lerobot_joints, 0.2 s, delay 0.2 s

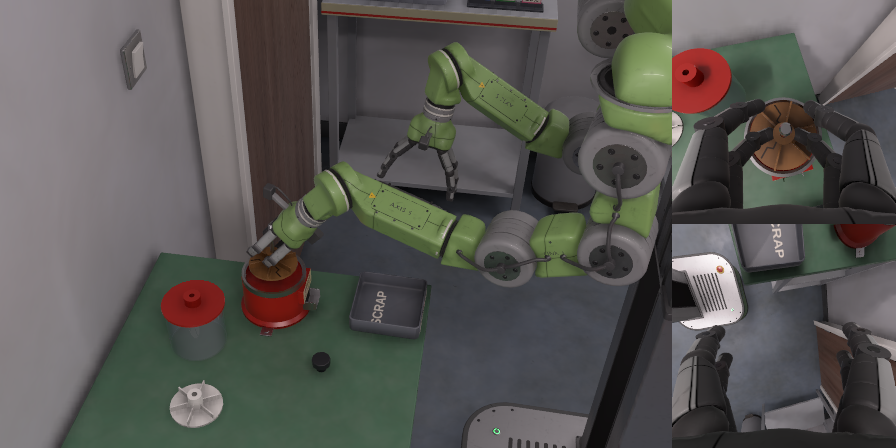R joints 2 -41 65 99 130 146 131, 393 -171 193, 18 14 -97, 98 -14 16, 126, tips 18 -74 147, 18 74 147, -18 74 147, -18 -74 147. L joints -15 -7 59 49 20 -72 110, 659 43 152, 61 -16 -78, -25 -97 0, 42, tips 19 29 146, 18 -29 147, -18 -17 146, -18 18 146. Torso joints 785. Base. Camera 289 1171 1212, 15 -75 -65, -98 -19 -1
{"right_j1.pos": 1.9, "right_j2.pos": -41.4, "right_j3.pos": 64.7, "right_j4.pos": 99.1, "right_j5.pos": 130.3, "right_j6.pos": 146.4, "right_j7.pos": 130.7, "right_grip.pos": 100, "right_thumb_x.pos": 18.4, "right_thumb_y.pos": -73.8, "right_thumb_z.pos": 146.7, "right_index_x.pos": 18.4, "right_index_y.pos": 73.7, "right_index_z.pos": 146.7, "right_middle_x.pos": -18.4, "right_middle_y.pos": 73.7, "right_middle_z.pos": 146.7, "right_ring_x.pos": -18.4, "right_ring_y.pos": -73.7, "right_ring_z.pos": 146.7, "left_j1.pos": -15.0, "left_j2.pos": -7.4, "left_j3.pos": 59.2, "left_j4.pos": 48.7, "left_j5.pos": 20.0, "left_j6.pos": -72.3, "left_j7.pos": 110.4, "left_grip.pos": 33, "left_thumb_x.pos": 18.5, "left_thumb_y.pos": 29.0, "left_thumb_z.pos": 146.4, "left_index_x.pos": 18.4, "left_index_y.pos": -28.9, "left_index_z.pos": 146.7, "left_middle_x.pos": -18.4, "left_middle_y.pos": -17.5, "left_middle_z.pos": 145.7, "left_ring_x.pos": -18.4, "left_ring_y.pos": 17.7, "left_ring_z.pos": 145.9, "t1.pos": 785.5, "forward.pos": 0.0, "left.pos": 0.0, "turn_left.pos": 0.0}

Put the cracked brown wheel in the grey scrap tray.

{"right_j1.pos": 1.9, "right_j2.pos": -41.3, "right_j3.pos": 64.7, "right_j4.pos": 99.1, "right_j5.pos": 130.3, "right_j6.pos": 146.4, "right_j7.pos": 130.7, "right_grip.pos": 100, "right_thumb_x.pos": 18.4, "right_thumb_y.pos": -73.8, "right_thumb_z.pos": 146.7, "right_index_x.pos": 18.4, "right_index_y.pos": 73.6, "right_index_z.pos": 146.7, "right_middle_x.pos": -18.4, "right_middle_y.pos": 73.6, "right_middle_z.pos": 146.7, "right_ring_x.pos": -18.4, "right_ring_y.pos": -73.6, "right_ring_z.pos": 146.7, "left_j1.pos": -15.0, "left_j2.pos": -7.5, "left_j3.pos": 68.5, "left_j4.pos": 49.8, "left_j5.pos": 24.7, "left_j6.pos": -85.4, "left_j7.pos": 115.0, "left_grip.pos": 33, "left_thumb_x.pos": 18.5, "left_thumb_y.pos": 28.2, "left_thumb_z.pos": 145.7, "left_index_x.pos": 18.4, "left_index_y.pos": -29.3, "left_index_z.pos": 146.9, "left_middle_x.pos": -18.4, "left_middle_y.pos": -3.9, "left_middle_z.pos": 140.5, "left_ring_x.pos": -18.4, "left_ring_y.pos": 3.2, "left_ring_z.pos": 140.7, "t1.pos": 785.4, "forward.pos": 0.0, "left.pos": -0.1, "turn_left.pos": 0.0}
